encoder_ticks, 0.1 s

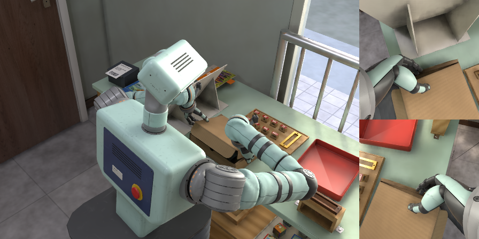R joints 68 31 -67 111 85 -116 -121, 466 0 89, 51 56 -65, -8 -72 -69, 37, tips 13 14 104, 17 64 105, 3 64 105. L joints 29 51 -26 128 83 -121 -148, 457 224 91, 55 -52 -65, 14 -71 69, 37, tips 13 -15 105, 17 -64 105, 3 -64 105. Torso joints 228. Base. Camera -442 -666 1139, 51 58 -63, 75 -66 0
2823,2400,1290,3313,3011,727,677,37,13,14,104,17,64,105,3,64,105,2381,2631,1754,3499,2998,671,359,37,13,-15,105,17,-64,105,3,-64,105,228,0,0,2048

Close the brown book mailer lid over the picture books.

2831,2405,1293,3319,3024,722,682,33,12,17,104,17,62,105,3,62,105,2379,2633,1753,3502,2997,671,361,37,13,-16,104,17,-64,105,3,-64,105,228,0,0,2048
